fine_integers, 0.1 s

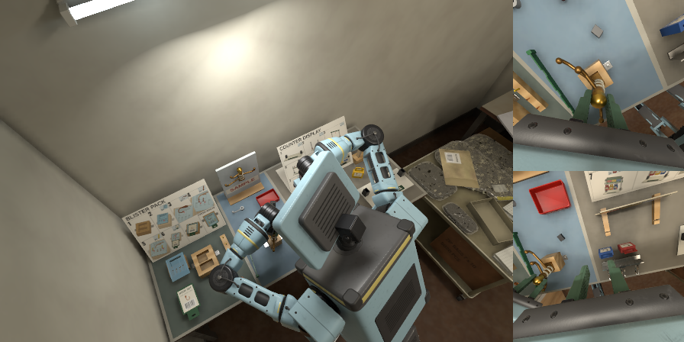R 410 -155 247, -1 0 -100, -31 -95 0, 34. L 424 65 142, 0 0 -100, -91 -42 0, 26. Base. Camera 33 381 1394, 46 -34 -82, -70 -70 -11
41005,-15459,24673,-31005,4916,143,3367,42369,6529,14199,26485,-16830,28,2603,0,0,0

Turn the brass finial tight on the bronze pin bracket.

41048,-15446,24657,-31003,4917,144,3367,42298,6442,14099,21695,-22809,-92,2102,4,-5,1
